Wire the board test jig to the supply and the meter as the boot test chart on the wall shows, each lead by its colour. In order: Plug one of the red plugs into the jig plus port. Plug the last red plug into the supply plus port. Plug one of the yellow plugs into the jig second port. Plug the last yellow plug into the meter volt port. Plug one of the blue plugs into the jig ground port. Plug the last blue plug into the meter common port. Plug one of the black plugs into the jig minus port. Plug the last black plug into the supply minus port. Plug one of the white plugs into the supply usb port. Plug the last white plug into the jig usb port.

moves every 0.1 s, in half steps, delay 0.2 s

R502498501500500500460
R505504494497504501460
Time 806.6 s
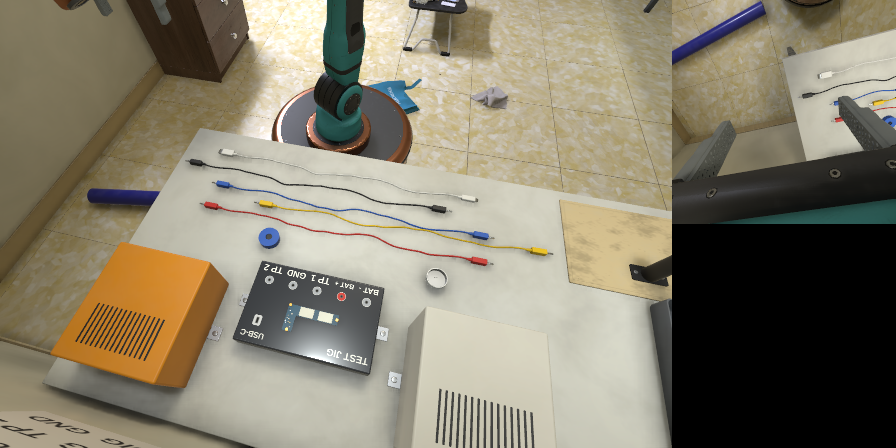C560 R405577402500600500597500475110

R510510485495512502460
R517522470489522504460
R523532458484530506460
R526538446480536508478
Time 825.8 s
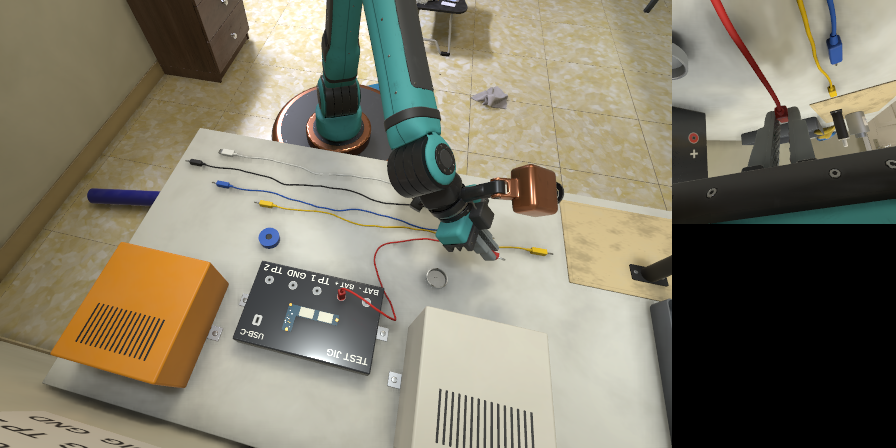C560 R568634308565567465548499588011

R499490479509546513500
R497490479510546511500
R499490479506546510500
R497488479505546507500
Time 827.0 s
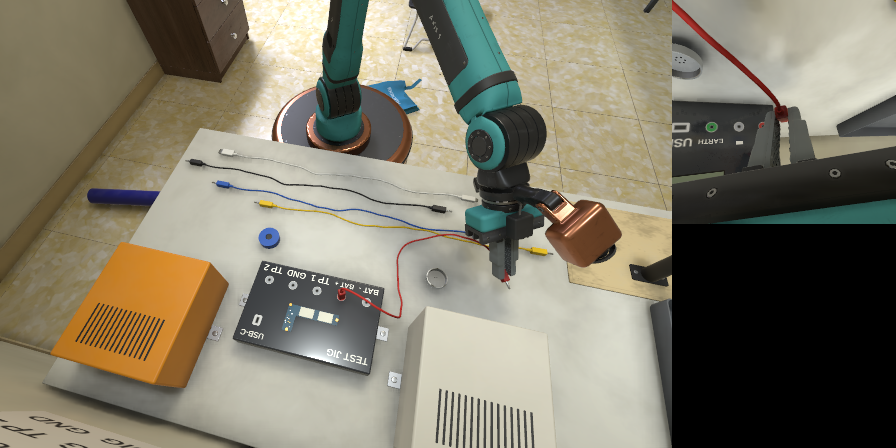C560 R568630296516577438597500526011

R497484479483544498500
R498484477482544500500
R494488471481544502500
R492492465483542503500
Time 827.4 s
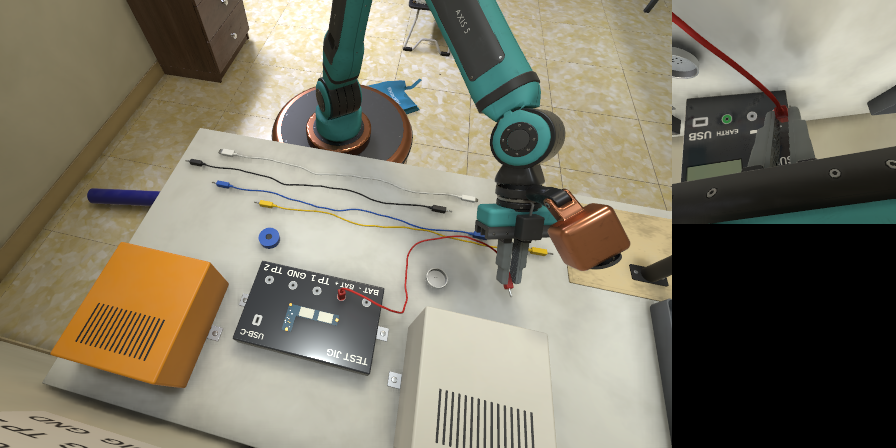C560 R568628292498570429600500497011

R489502455486532502500
R487508449491520500500
R488508461
hold
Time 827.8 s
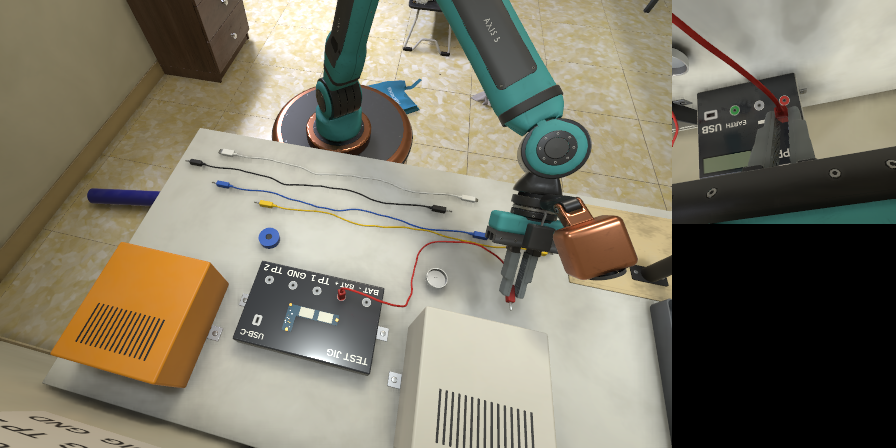C560 R567628284482564425597500477011

hold
R499496502499500502500
R499498502
hold
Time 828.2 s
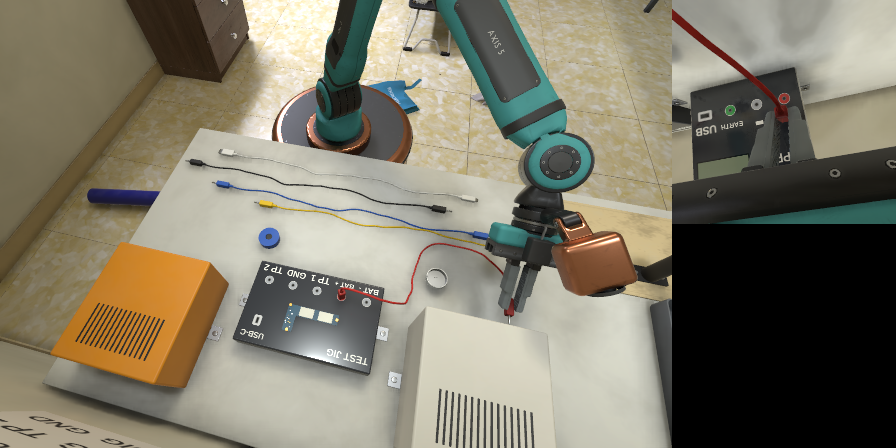C560 R566628282481563425597500476011

hold
R496514498
R495530491
R494542486501500498500
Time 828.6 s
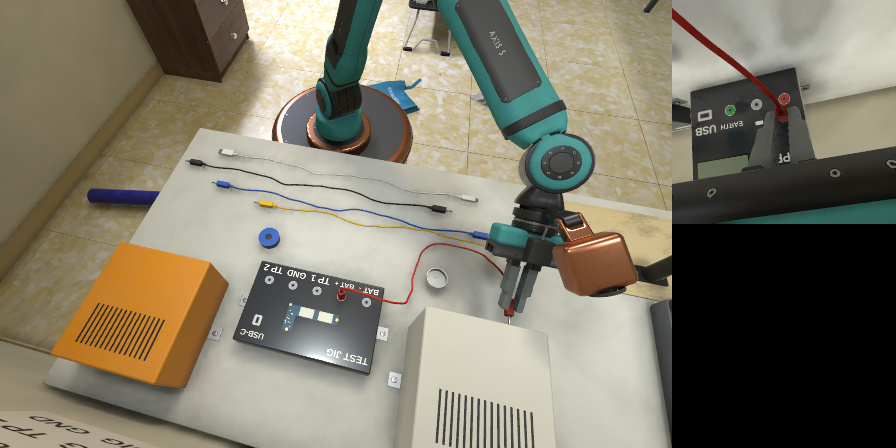C560 R566629281481563425597501476011

R494538486
R494524488
R494510488
R494502488
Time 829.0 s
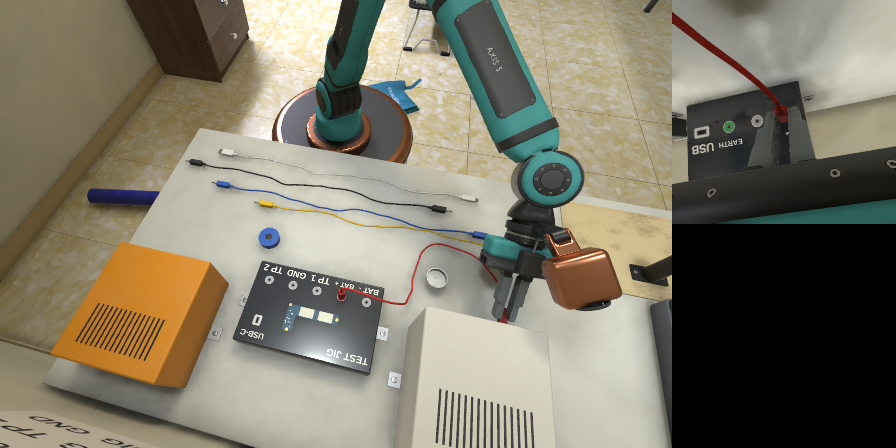C560 R565636279481564425597500476011

R495498487
R494498484
R494496480
R492498476
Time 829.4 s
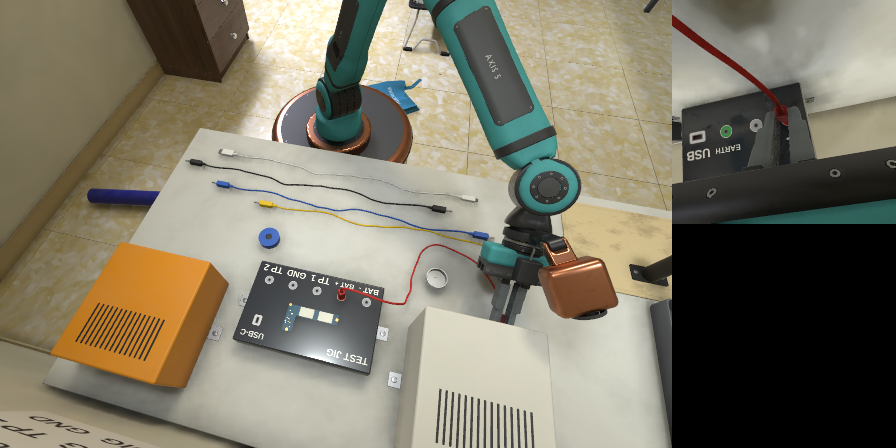C560 R565637277481564425597500476011

R493498474
R493498481
hold
R498498499
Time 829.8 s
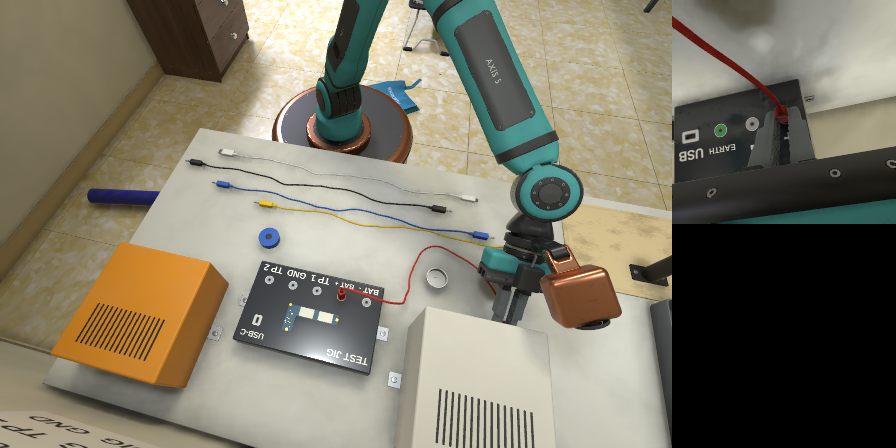C560 R564636274481564426597500476011

R499498506
hold
hold
hold
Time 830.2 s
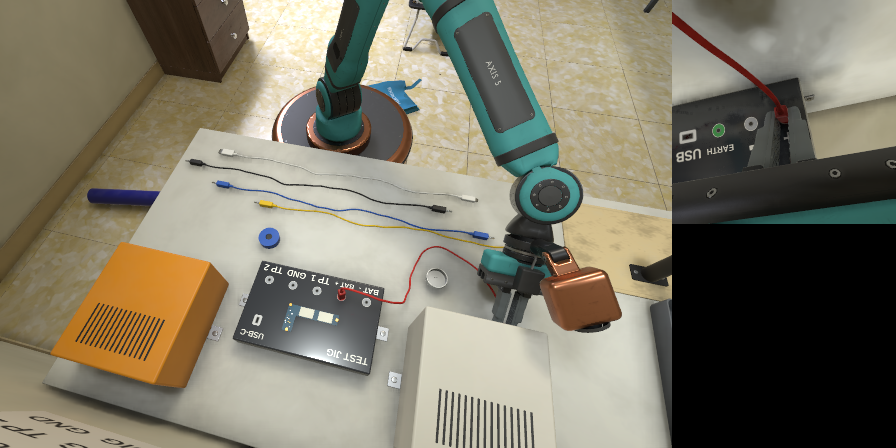C560 R564637273482563425597500476011

R497498505500500500515
hold
hold
hold
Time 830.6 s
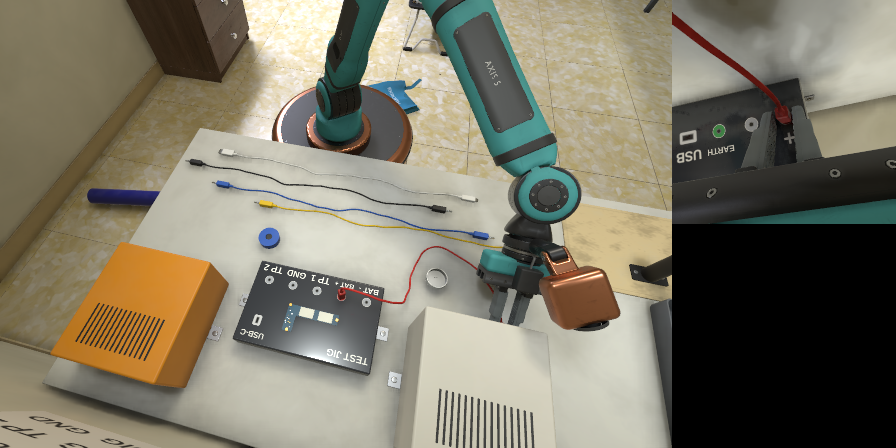C560 R564637274482563425597500476026

R503486508
R504468520
R510440534500496500500
R515416547500490500500
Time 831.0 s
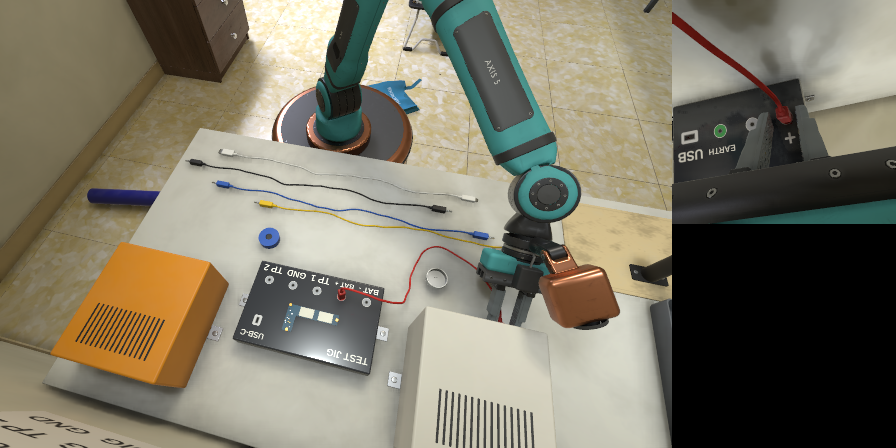C560 R564635275482563425597500476026

R519414552500480500500
R524432547500468500500
R526456542500458500500
R527472535501452498500
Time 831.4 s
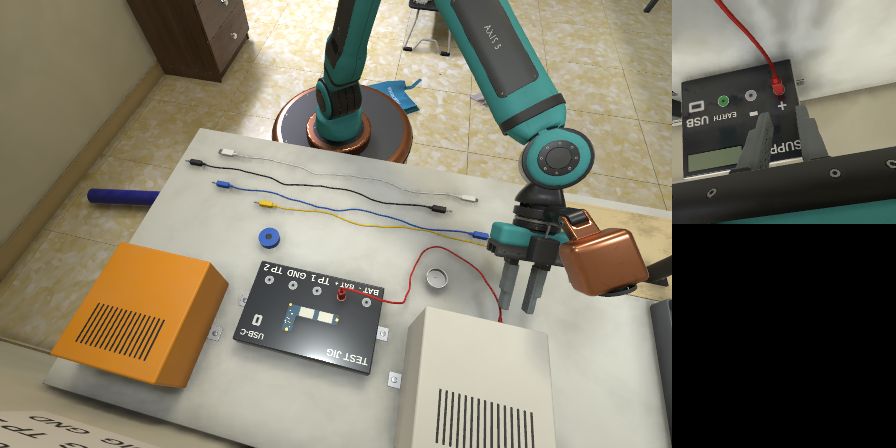C560 R567624281487563424599500483026

R527476535501450498500
R527478535501450498500
R527480535498452499500
R525482535498454499500
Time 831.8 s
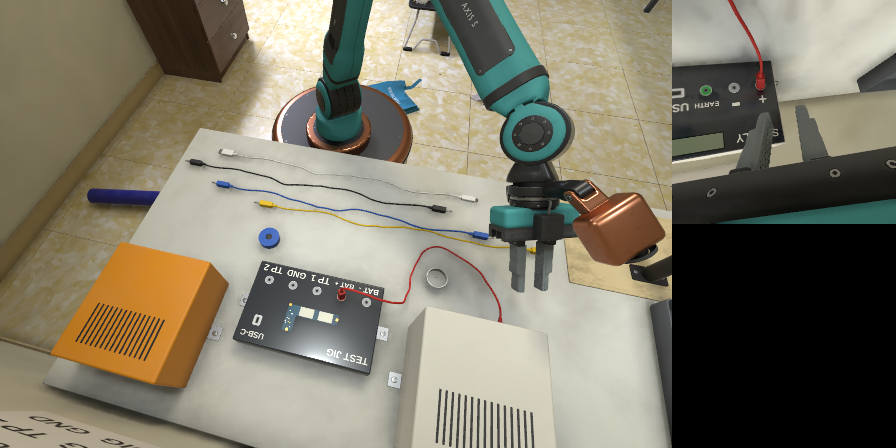C560 R572619288510564424599500514026

R525486535498456499500
R525490535501456498500
R525492535501454498500
R525496536501452498500
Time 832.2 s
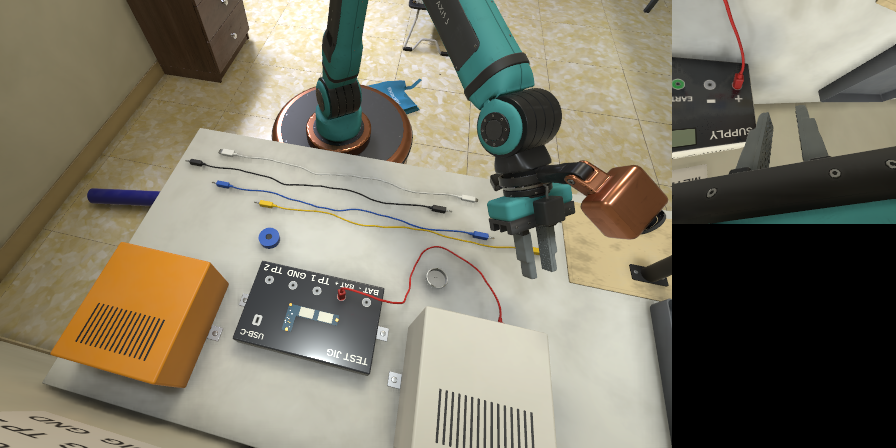C560 R577617294530563429592500539026

R526498539499452497500
R527502540499450497500
R526504542498450499500
R526508542500450500500
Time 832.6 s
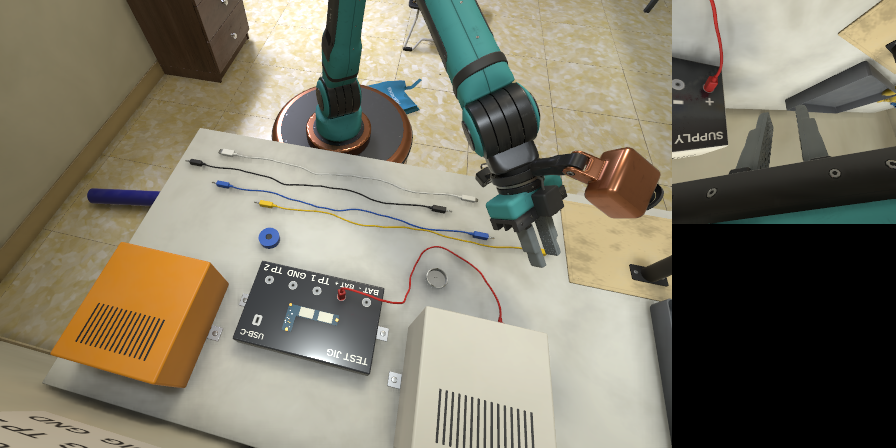C560 R581617300548563439578500562026

R526512543500450500500
R526516543501450498500
R524520543501448498500
R523522544501448498500
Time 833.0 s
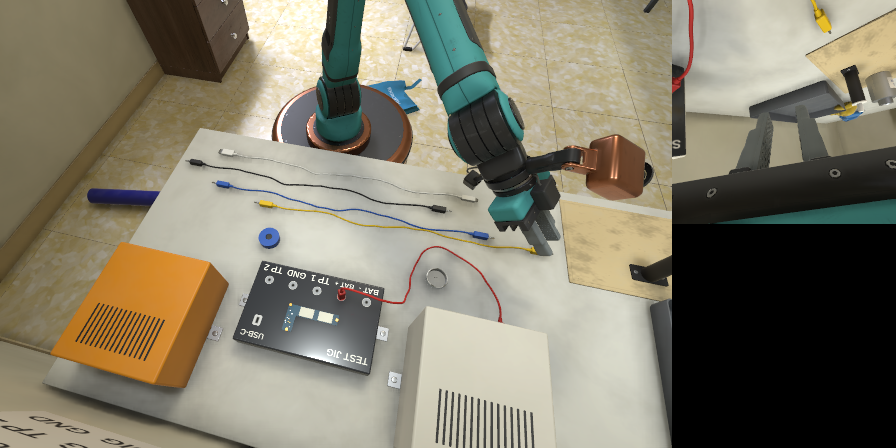C560 R585619305561563453561501580026

R526526543503450499500
R529542541503454499500
R534560536502458501500
R533572525502470501500
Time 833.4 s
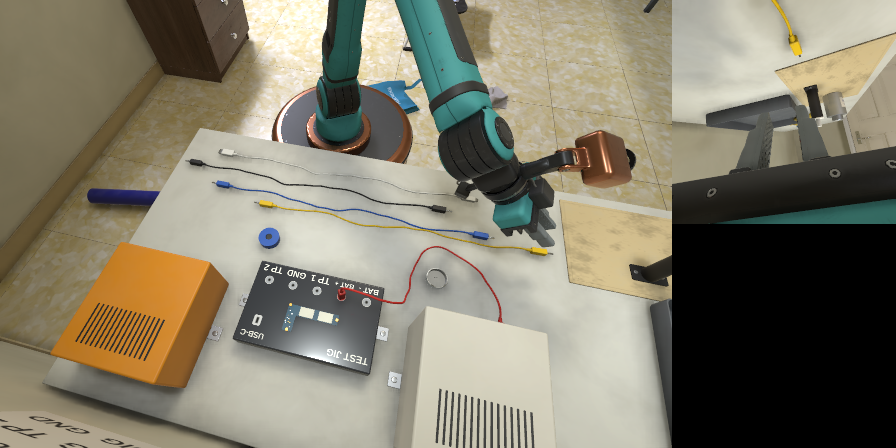C560 R590624313574563474532501595026

R529570514502482501500
R517546506
hold
R501504503
